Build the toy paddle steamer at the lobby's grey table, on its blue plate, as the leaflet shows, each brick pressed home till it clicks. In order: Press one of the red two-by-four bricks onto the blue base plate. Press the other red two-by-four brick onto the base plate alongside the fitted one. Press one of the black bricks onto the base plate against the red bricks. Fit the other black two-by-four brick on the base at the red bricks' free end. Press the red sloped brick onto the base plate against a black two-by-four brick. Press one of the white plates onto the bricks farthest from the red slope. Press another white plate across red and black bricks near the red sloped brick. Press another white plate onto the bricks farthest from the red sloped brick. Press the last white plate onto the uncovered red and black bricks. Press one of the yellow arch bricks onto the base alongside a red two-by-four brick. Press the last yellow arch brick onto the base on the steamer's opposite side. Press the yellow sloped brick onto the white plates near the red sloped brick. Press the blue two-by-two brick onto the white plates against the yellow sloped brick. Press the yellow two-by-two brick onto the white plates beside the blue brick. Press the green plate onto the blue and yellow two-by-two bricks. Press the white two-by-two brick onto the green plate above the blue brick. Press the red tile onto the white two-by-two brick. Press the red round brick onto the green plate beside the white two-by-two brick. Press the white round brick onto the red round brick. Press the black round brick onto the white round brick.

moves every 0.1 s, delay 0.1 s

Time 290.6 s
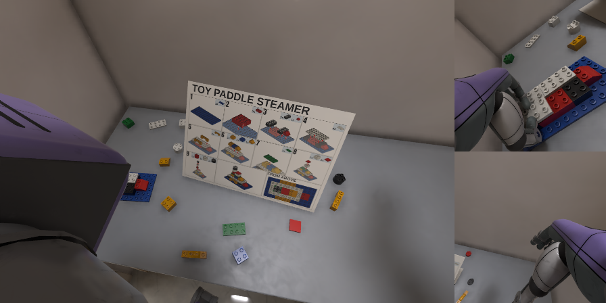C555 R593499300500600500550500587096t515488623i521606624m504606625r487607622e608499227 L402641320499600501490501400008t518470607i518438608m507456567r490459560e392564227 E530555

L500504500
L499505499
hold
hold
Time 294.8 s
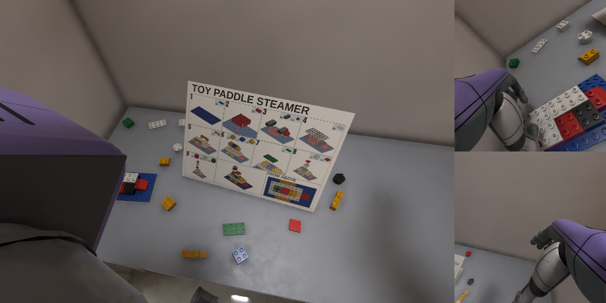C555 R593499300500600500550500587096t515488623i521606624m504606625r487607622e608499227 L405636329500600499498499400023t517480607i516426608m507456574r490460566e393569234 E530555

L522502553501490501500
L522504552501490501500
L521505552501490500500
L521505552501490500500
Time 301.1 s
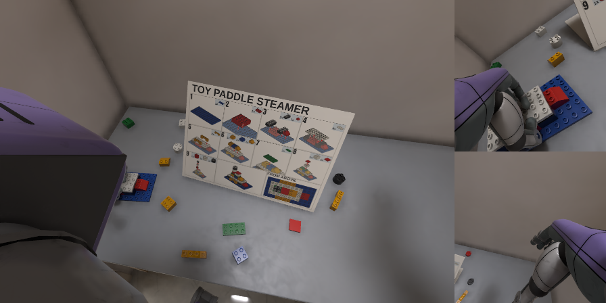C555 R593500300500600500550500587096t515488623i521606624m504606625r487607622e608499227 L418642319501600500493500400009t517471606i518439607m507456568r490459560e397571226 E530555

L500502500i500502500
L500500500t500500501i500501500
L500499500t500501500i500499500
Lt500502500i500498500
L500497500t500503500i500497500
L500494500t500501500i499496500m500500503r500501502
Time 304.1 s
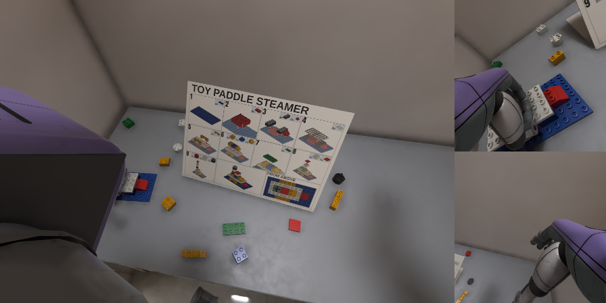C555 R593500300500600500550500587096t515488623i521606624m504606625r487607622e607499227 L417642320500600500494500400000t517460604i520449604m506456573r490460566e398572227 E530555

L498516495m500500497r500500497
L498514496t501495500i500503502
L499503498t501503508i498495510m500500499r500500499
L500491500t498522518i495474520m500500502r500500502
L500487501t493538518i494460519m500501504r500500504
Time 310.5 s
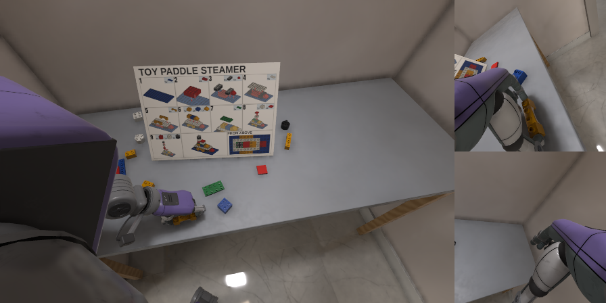C555 R593499300500600500550500587096t515488623i521606624m504606625r487607622e608499227 L468645296500600500404500470040t515492617i515416615m506457574r490460566e386561262 E530555

Lt501483497i502516496m500500497r500500497
Lm500500497r500500497
Lm500500497
Lm500500497r500500497
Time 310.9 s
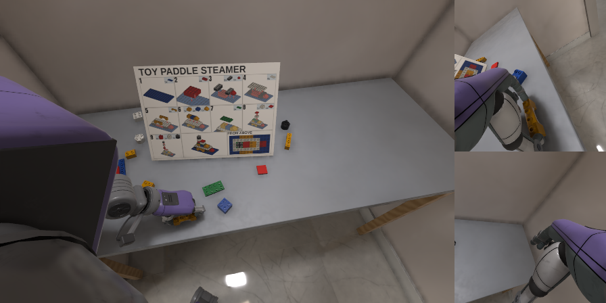C555 R593499300500600500550500587096t515488623i521606624m504606625r487607622e608499227 L468645296500600500404500470038t515490618i515418616m506456570r490460562e386561262 E530555

L500499500
L501490501500498500500m500500497r500499497
L503479504500494500500
L512475514500486500500m500500497r500499498
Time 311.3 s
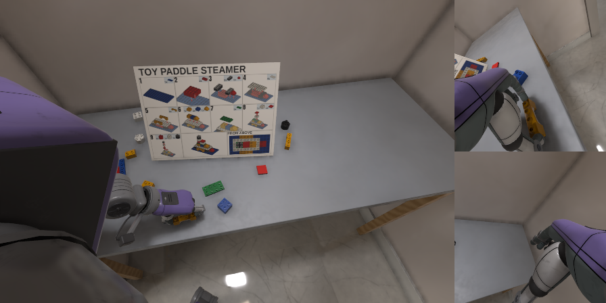C555 R593499300500600500550500587096t515488623i521606624m504606625r487607622e608499227 L468643296500600500405500469039t515491617i515418616m506456567r490459559e385561261 E530555

L521477525500478500500
L525482533500472500500
L523486538500469500500m500499499r500499499
L504490535501468500500e541540481
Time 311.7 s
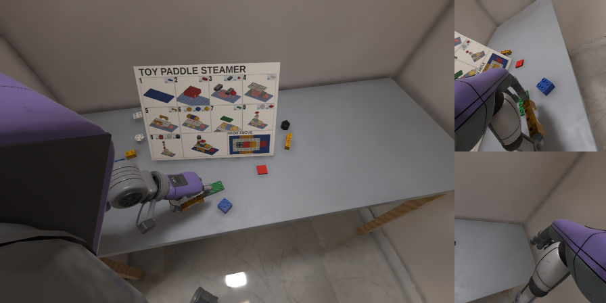C555 R593499300500600500550500587096t515488623i521606624m504606625r487607622e608499227 L475633306500600499418500442039t515491617i515418616m506456564r490458557e394574252 E530555

L483493530501468501500e530524478
L469496522500468501500
L464498515500469500500
L462500510501468501500
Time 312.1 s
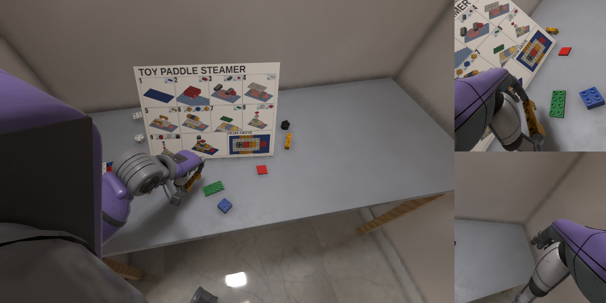C555 R593499300500600500550500587096t515488623i521606624m504606625r487607622e608499227 L473630318500600499450500414039t515491617i515418616m506455563r490458556e408586243 E530555

L462500507501468501500
L462501506500468501500
L462501505500468501500e517507490
L463500505500469501500e510505498
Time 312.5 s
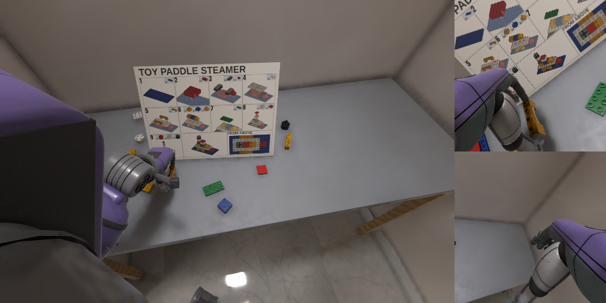C555 R593500300500600500550500587096t515488623i521606624m504606625r487607622e608499227 L457630322501600500496500400039t515491617i515418615m506455563r490458556e418590233 E530555

L463500505500468501500e506504503
L464500505500468501500e505505508
L463501506500468501500e502504512
L462501506500468501500e502505515
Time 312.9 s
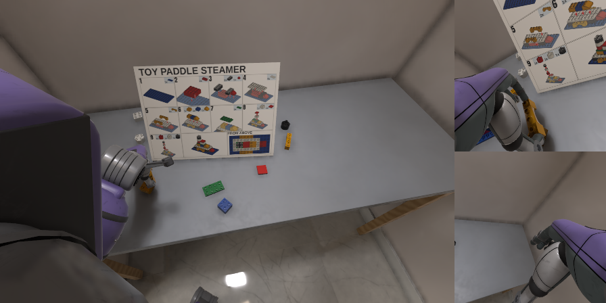C555 R593499300500600500550500587096t515488623i521606624m504606625r487607622e608499227 L439630325501600500548499412039t515491617i515418615m506455563r490458556e421592234 E530555

L462499506500469501500e508507517
L461500506500468501500e514509519
L461500506500468501500e514509522
L459500506500468501500
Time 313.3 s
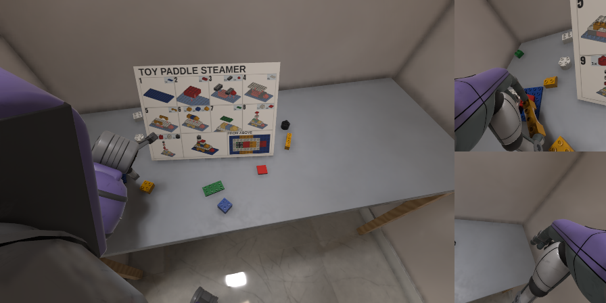C555 R593499300500600500550500587096t515488623i521606624m504606625r487607622e608499227 L422630327500600500583500444039t515491617i515418615m506455563r490458556e424595241 E530555

L457500506500469501500
L453500507500468500500e512505534
L453502507500469500500e507501536
L455505507500472501500
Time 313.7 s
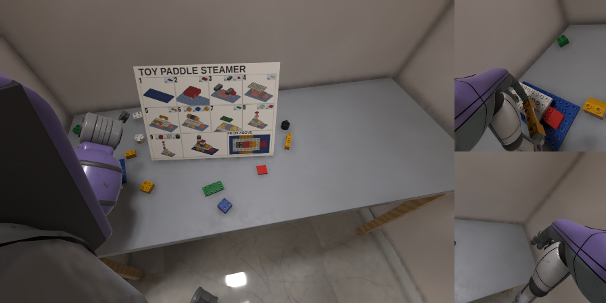C555 R593499300500600500550500587096t515488623i521606624m504606625r487607622e608499227 L404630330501600500599500490039t515491617i515418615m506455563r490458556e429598253 E530555

L460507506500477501500
L473512504500484501500
L486514502500491501500
L495509501
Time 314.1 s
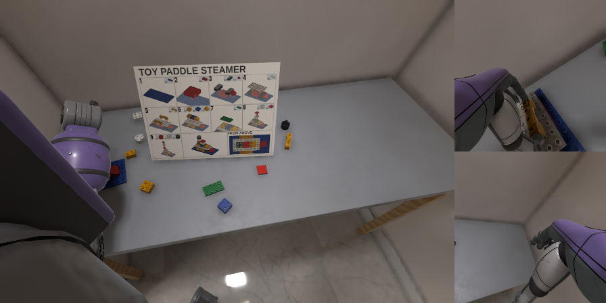C555 R593499300500600500550500587096t515488623i521606624m504606625r487607622e608499227 L388633332501600500597499525039t515491617i515418615m506455563r490458556e430597265 E530555

hold
L500500500
L500500500500500500500
B501500500
L500500500 B510499500
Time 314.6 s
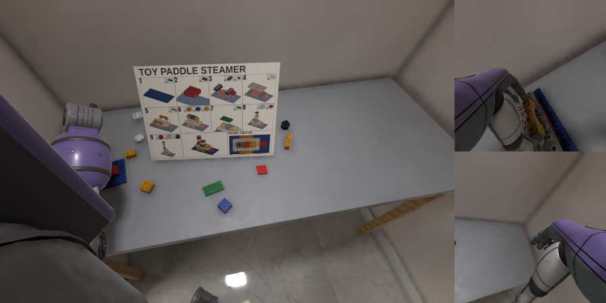C555 R593499300500600500550500587096t515488623i521606624m504606625r487607622e608499227 L386636333500600500596500528039t515491617i515418615m506455563r490458556e430597267 E530555

B525498501
B538497501
B545497501
B541497501
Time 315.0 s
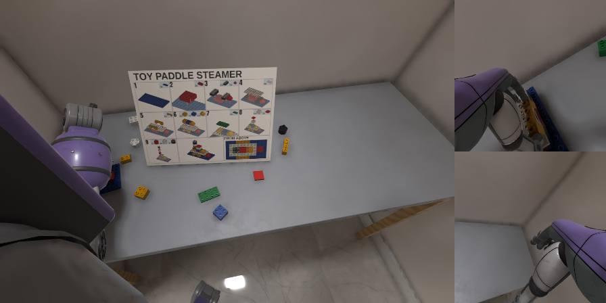C555 R593499300500600501550499587096t515488623i521606624m504606625r487607622e608499228 L386636333500600500596500528039t515491617i515418615m506455563r490458556e430597267 E530555

B529497500
B512499500
hold
hold
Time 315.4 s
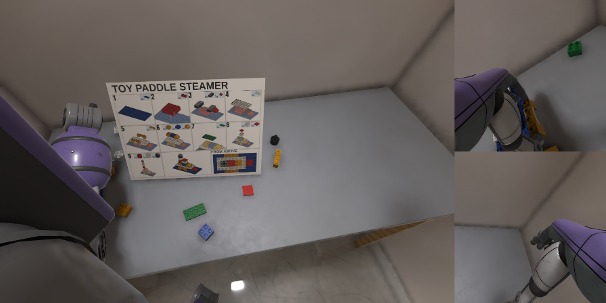C555 R593500300500600500550500587096t515488623i521606624m504606625r487607622e607499226 L386636332500600500596501528039t515491617i515418615m506455563r490458556e429596265 E530555

hold
hold
hold
hold
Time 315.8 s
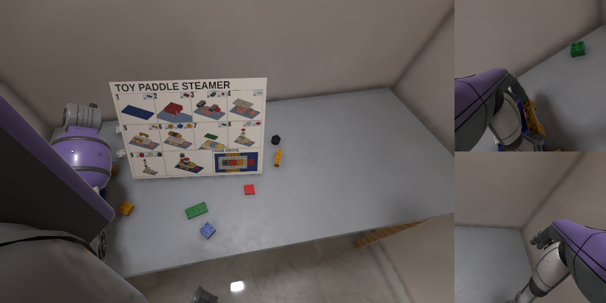C555 R593499300500600500550500587096t515488623i521606624m504606625r487607622e608499227 L386636333500600500596500528039t515491617i515418615m506455563r490458556e430597267 E530555

Lt502483499i502515496r500499500
hold
hold
L494498496499499500500
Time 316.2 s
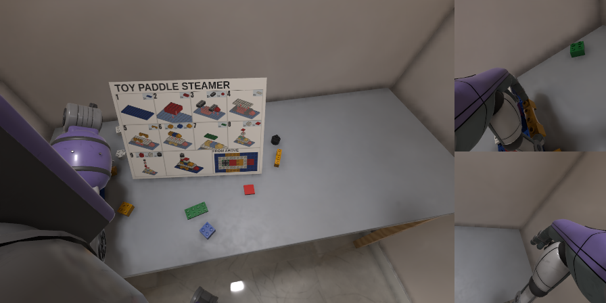C555 R593499300500600500550500587096t515488623i521606624m504606625r487607622e608499227 L386636333500600500596500528039t515491618i515418615m506455563r490457556e430597267 E530555

L487495490498499500500
L479493484496498500500
L474492481494496500500
L473495480494496501500
